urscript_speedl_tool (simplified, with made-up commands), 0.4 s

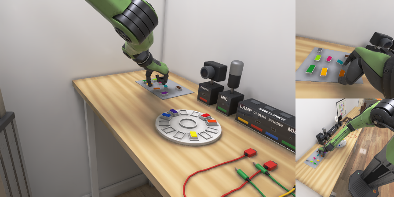R 53 354 961, 0 95 32, 98 -7 21, 29, tips 15 16 125, 15 77 125, 6 43 74, -10 41 66. Base. Camera 1245, 1 41 91, 100 -3 0

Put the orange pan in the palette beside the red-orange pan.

speedl(in_tool([-0.005, -0.002, 0.014, 0.00, 0.00, 0.00]), a=5)
rq_move(178)
set_thumb([0.000, 0.000, 0.000])
set_index([0.000, 0.000, 0.000])
set_middle([0.000, 0.000, 0.000])
set_ring([0.000, 0.000, 0.000])
set_base([0.000, 0.000, 0.000])
